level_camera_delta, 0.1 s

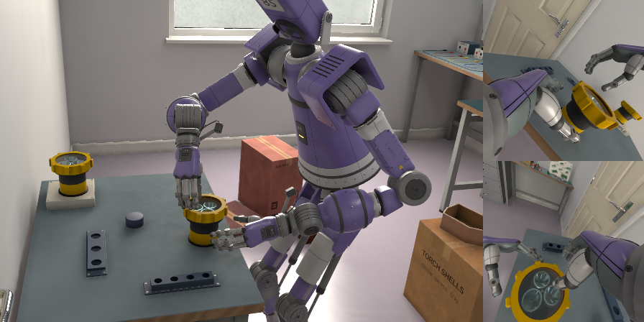R -82 647 1213, 17 98 -4, -11 -2 -99, 50, tips 15 14 125, 21 80 125, 4 80 125, -12 80 122. L 0 733 1220, -84 27 48, 49 0 87, 96, tips 15 12 123, 21 -104 125, 4 -107 125, -12 -107 122. Base. Camera 794, 2 40 92, 100 -6 0

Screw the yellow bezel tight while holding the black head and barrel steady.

R502500504500480502532t500481500i500518500m500518500r500518500 L486504508500500500499t500500500i500498499m500500500
